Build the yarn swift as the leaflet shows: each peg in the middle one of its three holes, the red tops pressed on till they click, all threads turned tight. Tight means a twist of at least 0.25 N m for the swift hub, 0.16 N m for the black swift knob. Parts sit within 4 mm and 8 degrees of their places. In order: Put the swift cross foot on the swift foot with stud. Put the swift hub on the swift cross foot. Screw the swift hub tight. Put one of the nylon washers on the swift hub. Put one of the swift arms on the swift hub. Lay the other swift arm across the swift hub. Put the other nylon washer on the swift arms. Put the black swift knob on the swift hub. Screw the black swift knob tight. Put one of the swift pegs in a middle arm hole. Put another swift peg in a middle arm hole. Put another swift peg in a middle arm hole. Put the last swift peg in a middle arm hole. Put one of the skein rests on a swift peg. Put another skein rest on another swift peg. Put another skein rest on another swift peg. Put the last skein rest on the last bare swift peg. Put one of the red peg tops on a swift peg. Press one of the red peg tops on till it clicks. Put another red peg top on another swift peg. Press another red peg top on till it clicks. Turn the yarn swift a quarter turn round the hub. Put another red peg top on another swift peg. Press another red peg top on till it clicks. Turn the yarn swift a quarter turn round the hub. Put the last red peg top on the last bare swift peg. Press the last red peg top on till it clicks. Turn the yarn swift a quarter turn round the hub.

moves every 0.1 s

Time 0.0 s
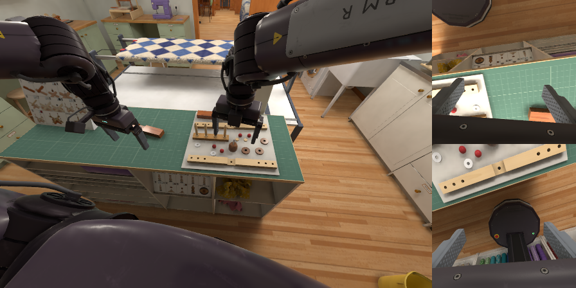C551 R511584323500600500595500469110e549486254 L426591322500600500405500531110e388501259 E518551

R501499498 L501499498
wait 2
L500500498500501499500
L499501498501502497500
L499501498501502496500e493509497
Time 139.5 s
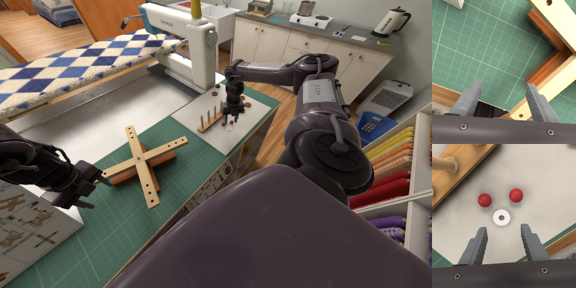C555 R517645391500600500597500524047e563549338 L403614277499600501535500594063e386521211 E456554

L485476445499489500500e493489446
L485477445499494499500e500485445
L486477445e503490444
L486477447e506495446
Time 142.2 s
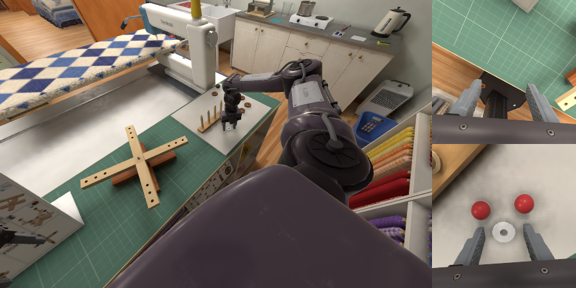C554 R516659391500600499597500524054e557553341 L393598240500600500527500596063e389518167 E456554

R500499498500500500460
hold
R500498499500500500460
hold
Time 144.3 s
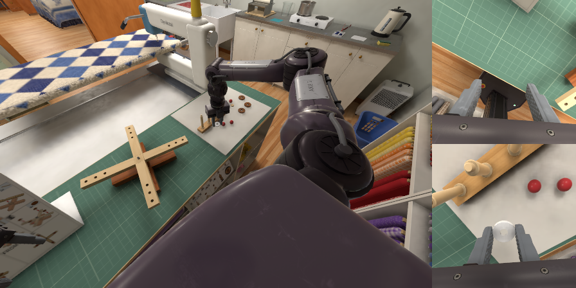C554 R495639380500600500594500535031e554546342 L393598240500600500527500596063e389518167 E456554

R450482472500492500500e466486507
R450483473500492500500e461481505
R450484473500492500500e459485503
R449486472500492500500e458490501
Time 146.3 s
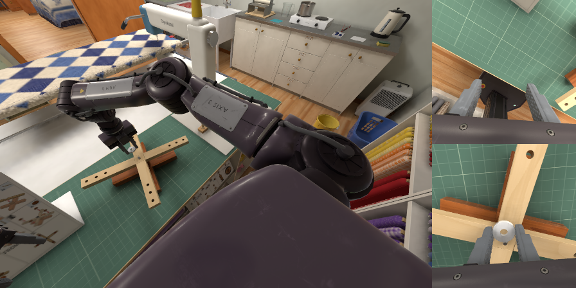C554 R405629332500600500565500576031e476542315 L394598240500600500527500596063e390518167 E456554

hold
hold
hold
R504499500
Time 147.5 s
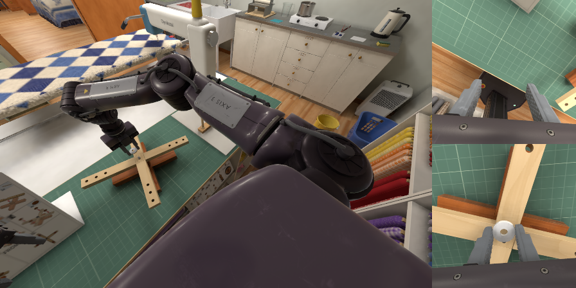C554 R407630331500600500565500576031e478541318 L394598240500600500527500596063e390518167 E456554

R514504487
R513505489
R509505492
R505505495
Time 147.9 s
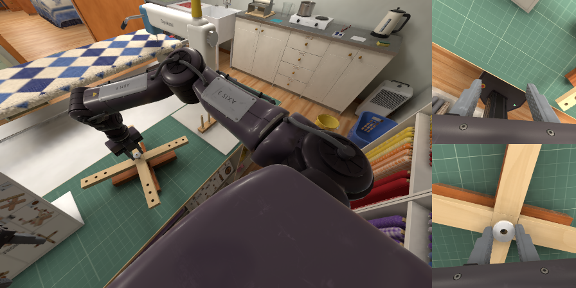C554 R411633327500600500565500576031e482540323 L394598240500600500527500596063e389518167 E456554

R503503498
hold
hold
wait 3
R501499500
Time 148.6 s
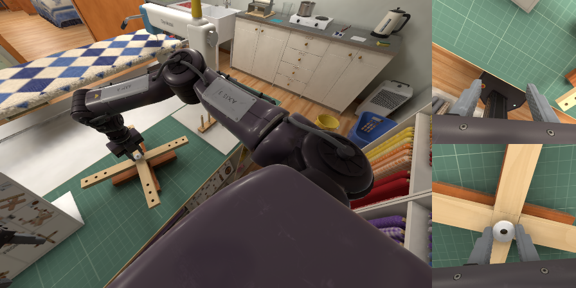C554 R412634326500600500565500576031e483541323 L394598240500600500527500596063e390518167 E456554

hold
hold
hold
R502501500
R502503500
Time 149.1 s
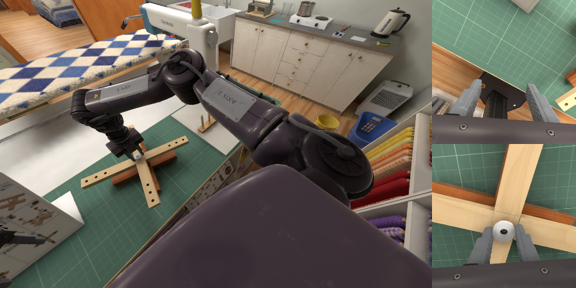C554 R412634327500600500565500576031e483541323 L394598240500600500527500596063e390518167 E456554

R502506499
R502508499
R502507500
R502504500
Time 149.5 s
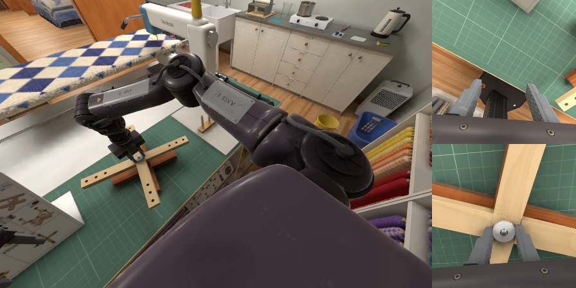C554 R412637326500600499565500576031e482543323 L394598240500600500527500596063e390518167 E456554

hold
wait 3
R502500500500500500523
hold
hold
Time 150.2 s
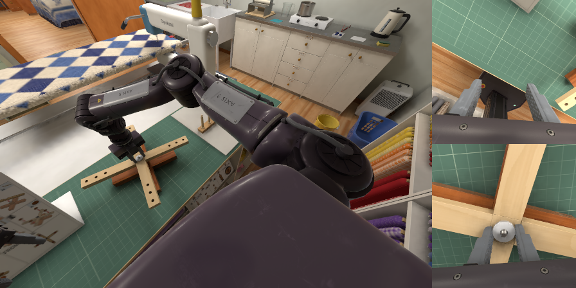C554 R412637327500600500565500576031e482543323 L394598240500600500527500596063e390518167 E456554

hold
hold
hold
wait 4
R503495500
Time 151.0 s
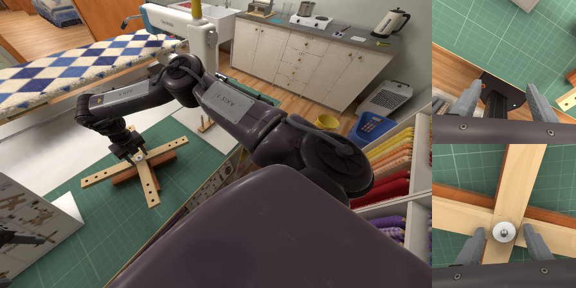C554 R412637327500600500565500576054e482543323 L394598240500600500527500596063e390518168 E456554

R505490502500500500504
R512484507500501500500
R522480512500502500500
R533480519500503500500
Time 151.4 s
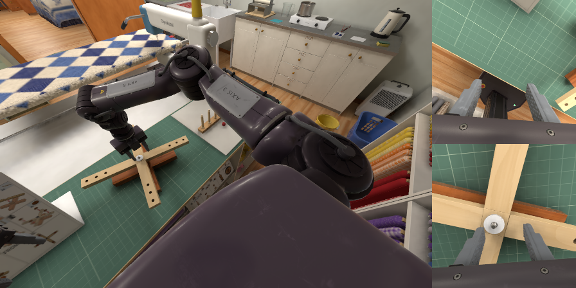C554 R417631330500600500566500575054e488539327 L394598240500600500527500596063e390518168 E456554

R542483525500503500500e537486524
R546487528500503500500
R546489528500504500500e539488518
R540491524e534486512
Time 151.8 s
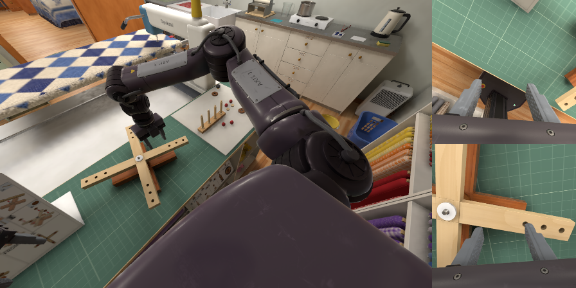C554 R435625341500600500570500572058e506534337 L394598240500600500527500596063e389518167 E456554

R532492519500502500500e525489507
R521495512500502499500
R512497506
R506499502
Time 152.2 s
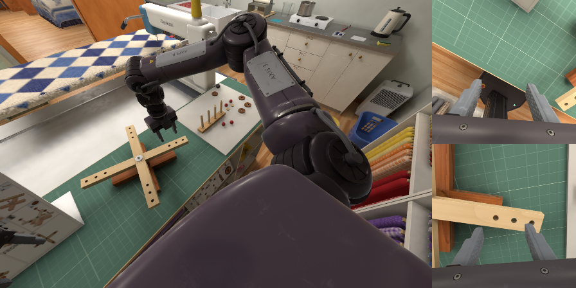C554 R444623347500600500571500570058e514530340 L393598240500600500527500596063e389518167 E456554

hold
hold
hold
hold
B500498501
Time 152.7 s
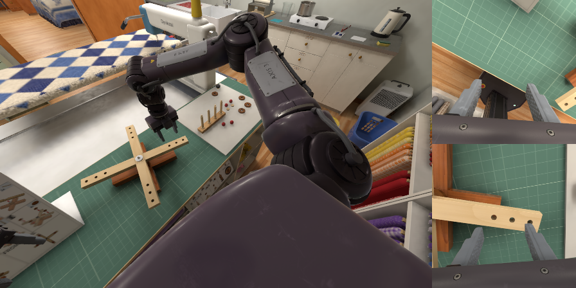C554 R445623348501600500571499570058e515530340 L394598240500600500527500596063e389518167 E456554

B498493505
B496486510
B495479515
B494472520
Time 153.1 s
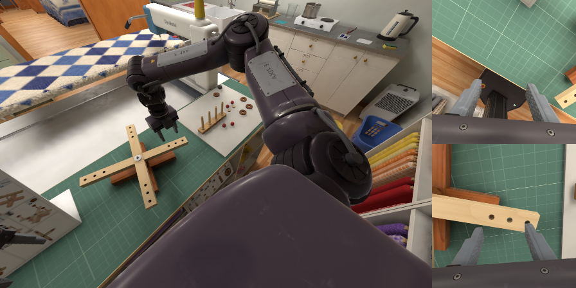C554 R445623348501600500571499570058e515530340 L394598240500600500527500596063e388518168 E456554

B492465525
R502500501 B490459529
B489453533
B489449537
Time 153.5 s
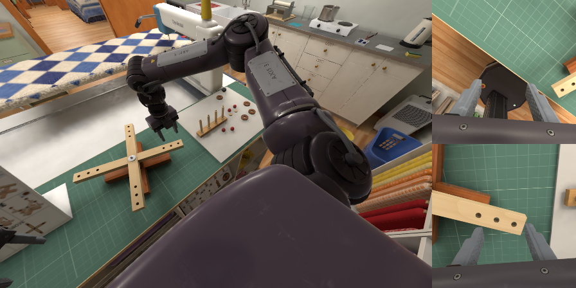C554 R445623348501600500571499570058e515530340 L394598240500600500527500596063e390518168 E456554

B488444540
B487440542
B487437545
B487435547
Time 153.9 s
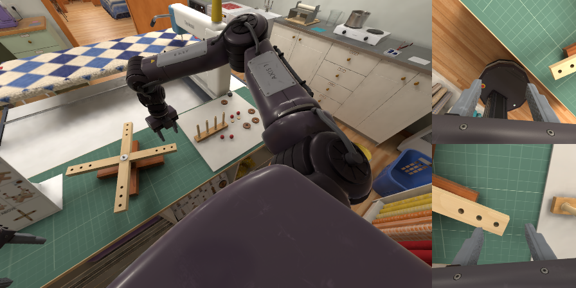C554 R445623348501600500571499570058e514530338 L394598240500600500527500596063e385518168 E456554

B486433548
B485432548
B485432548
B486433548
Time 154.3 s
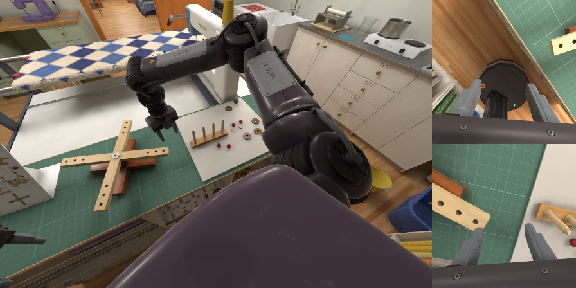C554 R445623348501600500571499570058e513530338 L393598240500600500527500596063e385518168 E456554

B487434547
B487436545
B487440543
B488444540
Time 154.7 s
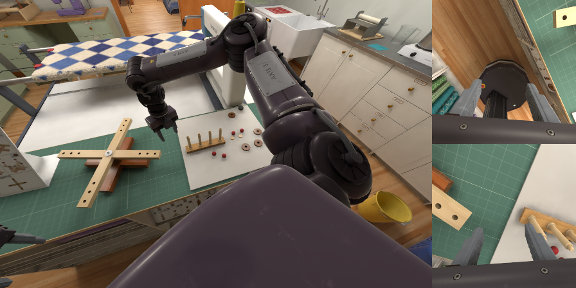C554 R444623348501600500571500570058e513530338 L393598240500600500527500596063e385518167 E456554

B489448537
B489453533
B490459529
B492466525
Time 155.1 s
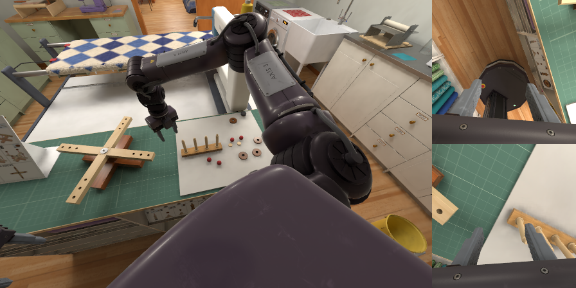C554 R444623348500600500571500570058e513530338 L393598240500600500527500596063e386518167 E456554

B494472521
B495478516
B496485510
B498493505
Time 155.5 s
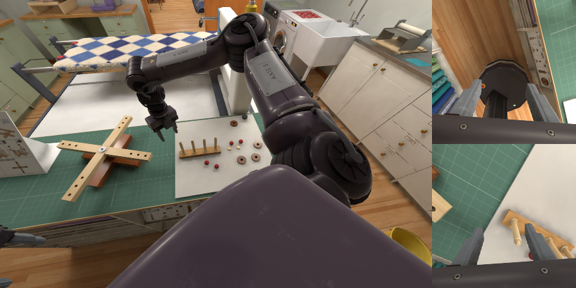C555 R444623348500600500571500570058e514530339 L393598240500600500527500596063e388518167 E456554

hold
hold
hold
hold
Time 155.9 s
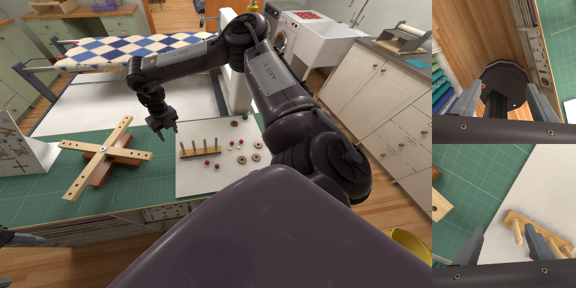C554 R445623348501600500571499570058e515530340 L394598240500600500527500596063e390518167 E456554

hold
R503499501
R508499504500501501500
R515498508501502501500
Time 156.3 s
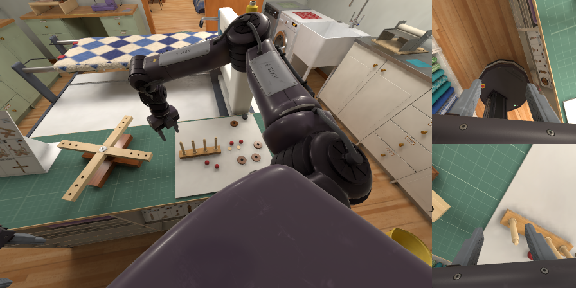C554 R447623349500600500572500569058e516530340 L394598240500600500527500596063e389518167 E456554

R525497516502504501500
R535497523503506502500
R542500527503507503500
R546503529503508503500e542501502
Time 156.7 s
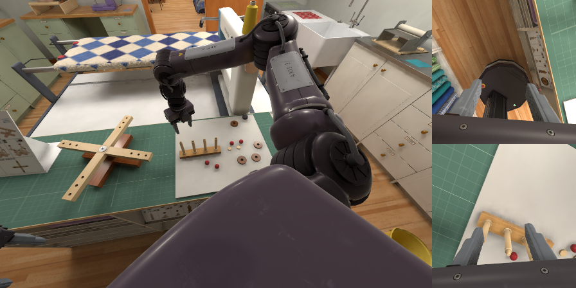C554 R462623359497600505578499562058e531531343 L394598240500600500527500596063e389518167 E456554

R547506530503508503500
R545509530503508502500
R545512529503507502500
R545513529504507502500
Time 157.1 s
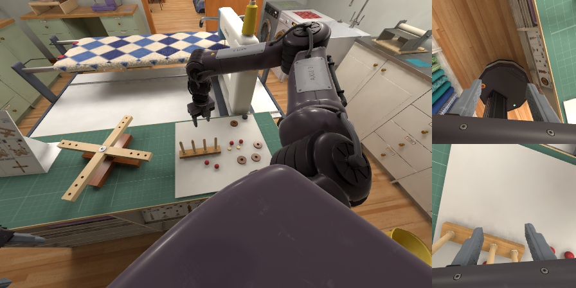C554 R482627373494599510585500553058e550534342 L393598240500600500527500596063e389518167 E456554

R546512530504508502500
R546512530504508502500
R546512529504508502500
R545513529504508502500
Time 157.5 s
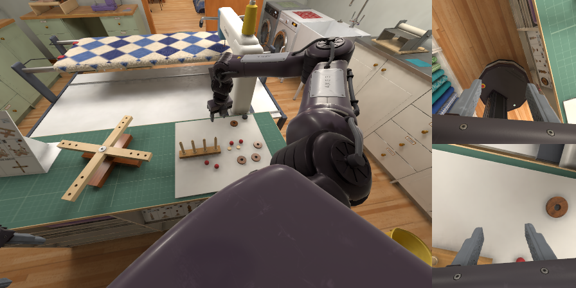C554 R501633387492598516591500542058e564540338 L393597240500600500527500596063e389518167 E456554

R545512530504508501500
R545512529505507501500
R546512529505507501500
R546512529504508501500
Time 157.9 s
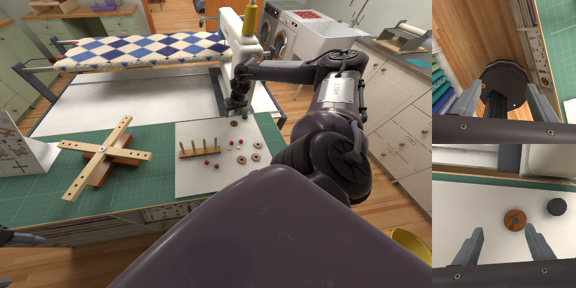C554 R522639400493597523595500532058e573544334 L393597240500600500527500596063e389518167 E456554

R544511528504508501500
R542511527504508501500
R537509523504507501500
R529506518504505501500
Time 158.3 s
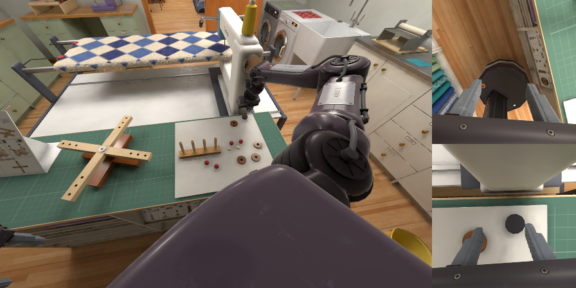C554 R539644412494596529598500521058e576547332 L393597240500600500527500596063e389518167 E456554

R518503511
R509501505501501500500
R504500501
hold
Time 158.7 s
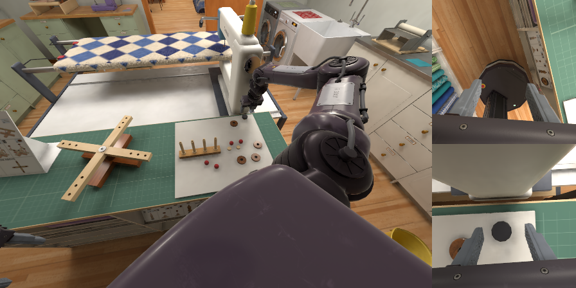C554 R543645415494595530598500520058e576547332 L393598240500600500527500596063e389518167 E456554

R500498499
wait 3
R499499498
R497498498
hold
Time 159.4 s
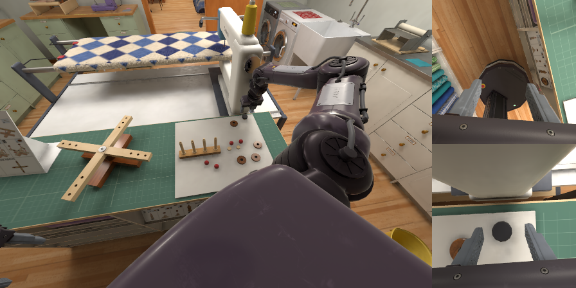C554 R542645414494595530598500520058e576547332 L393597240500600500527500596063e389518167 E456554

R499498498
R500499498
hold
R500500498
R500503498
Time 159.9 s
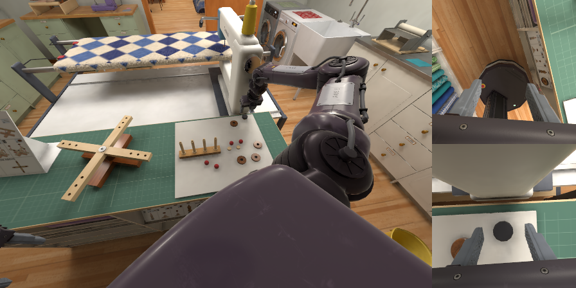C554 R542645414494595530598500520058e576547332 L393597240500600500527500596063e389518167 E456554

R499508498
R499514497501499500500
R500519496501498500500
R501518497
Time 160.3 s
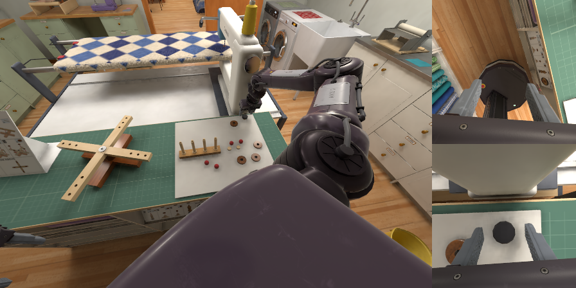C554 R542651414494595531598500521058e574549333 L393597240500600500527500596063e389518167 E456554

R500515498
R500509498
R500504498
hold
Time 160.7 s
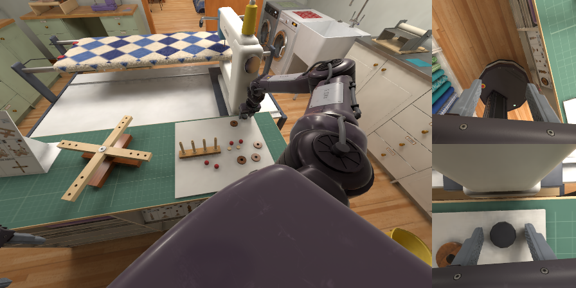C554 R542656413494595531598500521058e573550334 L393597240500600500527500596063e389518167 E456554

hold
R501499498500500500460
R500499498500500500460
R500499499500500500460
R500498499
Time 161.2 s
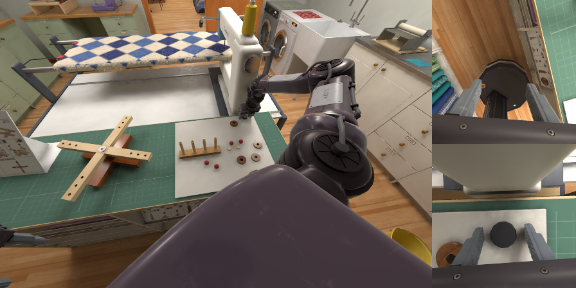C554 R542657413494595530598500521049e572550334 L393597240500600500527500596063e389518167 E456554

R500498499500500500460
R500498499500500500464
hold
hold
hold
R500499498
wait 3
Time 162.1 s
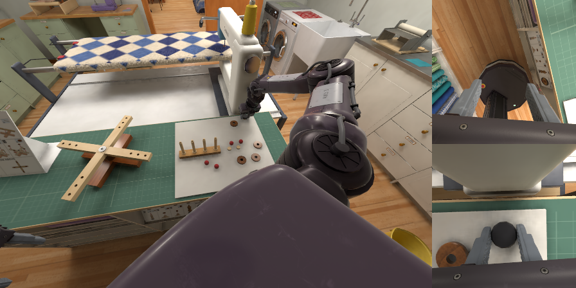C554 R542657413494595530598500521034e572550334 L393597240500600500527500596063e389518167 E456554

R500495499
R500490498500499500500
R498486497501497500500
R495483494500494500500
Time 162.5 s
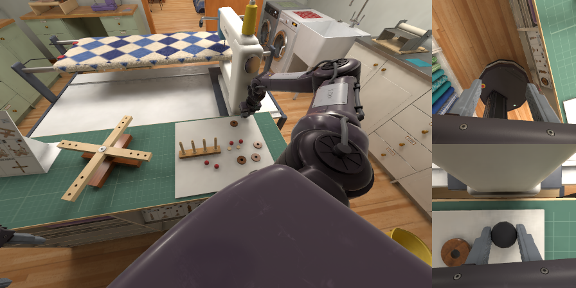C554 R541653413493595530597500525034e574549333 L393597240500600500527500596063e389518167 E456554

R490482490500488500500
R486483486500483500500
R483485482500479500500
R480487479500475500500
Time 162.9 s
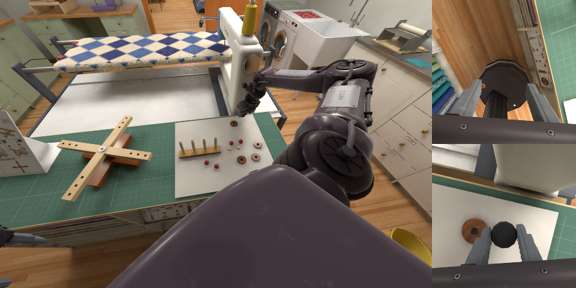C554 R535646407485595527586500550034e579548329 L393597240500600500527500596063e389518167 E456554

R479487478500474500500
R479488478500474500500
R479487479500474501500
R480488478499474500500
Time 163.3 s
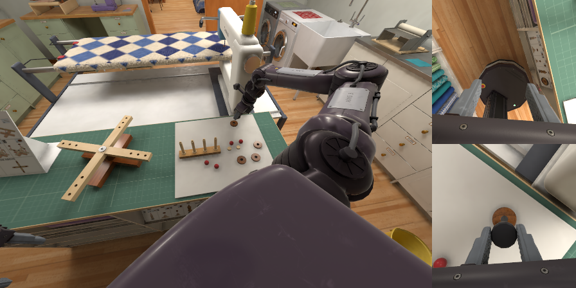C554 R525641398475595519560500580034e583548327 L393597240500600500527500596063e389518167 E456554

R480488478500474500500
R479488478500474500500
R480487477500474500500
R480487477500474500500
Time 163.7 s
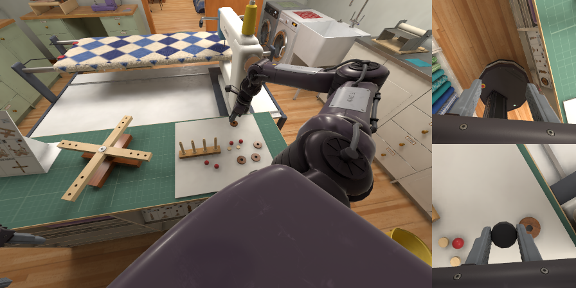C554 R517636388470595508523499597034e583548327 L393597240500600500527500596063e389518167 E456554

R481488478499474500500
R481488478499474500500
R481488478500474500500
R481487477500475500500
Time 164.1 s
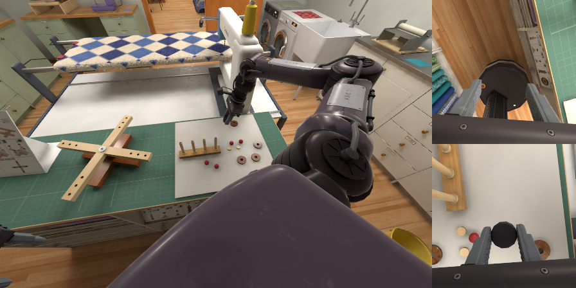C554 R508631379469595495484500599034e580547329 L393598240500600500527500596063e389518167 E456554

R482487477500475500500e488492508
R482488478500474500500
R482488478500474500500
R482488477500474500500
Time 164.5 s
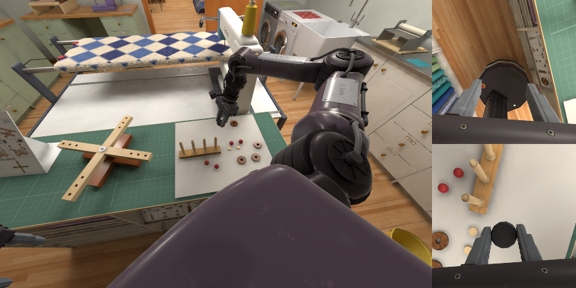C554 R500626369474595484447500585034e575544333 L393598240500600500527500596063e389518167 E456554

R482488478500474500500
R483488478500474500500
R483489478500474500500
R483491478500474500500
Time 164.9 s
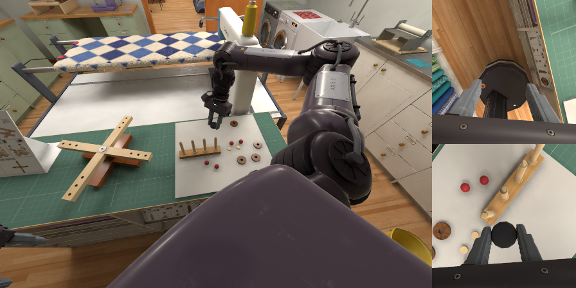C554 R493622360482595475418500557034e567541337 L393598240500600500527500596063e389518167 E456554

R482494479500474500500e474487510
R483497479499475500500e471483509
R485498481500477500500e473485507
R487499484500480500500
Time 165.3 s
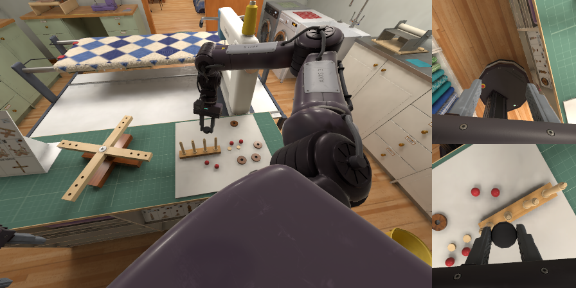C554 R485621352493595470403500523034e556535340 L393598240500600500527500596063e389518167 E456554

R491499487500485500500
R495500491500490500500
R498500495500495500500
hold
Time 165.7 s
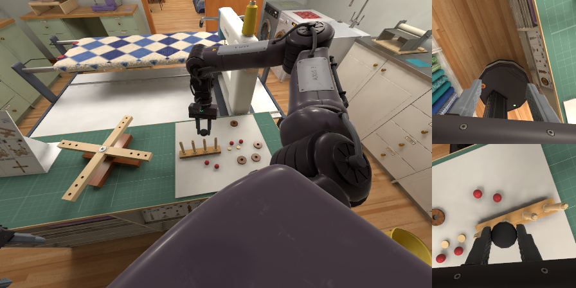C554 R483621349497595469401500510034e551534342 L393598240500600500527500596063e389518167 E456554

hold
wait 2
R501499500
R502500500
hold
